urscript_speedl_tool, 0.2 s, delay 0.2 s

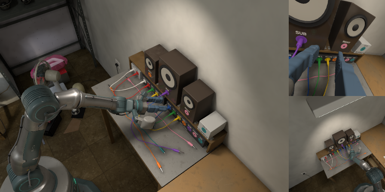R 73 983 700, 91 37 17, 22 -11 -97, 47. Base. Camera 1167, -2 78 62, 100 3 0

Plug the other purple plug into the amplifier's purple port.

speedl(in_tool([-0.155, 0.222, 0.110, -0.80, -0.09, 0.39]), a=5)
rq_move(121)
set_base([0.000, 0.000, 0.00])
